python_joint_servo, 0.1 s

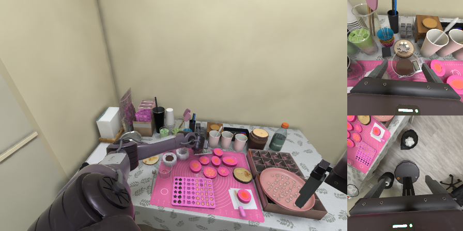R joints 165 7 -126 107 -40 64 -164, 376 8 462, 0 0 -100, 0 -100 0, 110. L joints 33 54 -41 66 -22 -42 -87, 639 559 84, 55 47 -69, 64 -77 0, 94. Torso joints 745. Camera 108 75 728, 50 68 -53, 81 -59 0
right.servo_j([2.877, 0.125, -2.190, 1.870, -0.703, 1.117, -2.867])
right.gripper.move(0.110)
left.servo_j([0.580, 0.947, -0.724, 1.147, -0.376, -0.731, -1.516])
left.gripper.move(0.094)
torso.move(0.745)

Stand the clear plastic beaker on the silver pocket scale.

right.servo_j([2.877, 0.125, -2.191, 1.869, -0.703, 1.117, -2.868])
left.servo_j([0.534, 1.028, -0.651, 1.316, -0.496, -0.807, -1.416])
left.gripper.move(0.100)
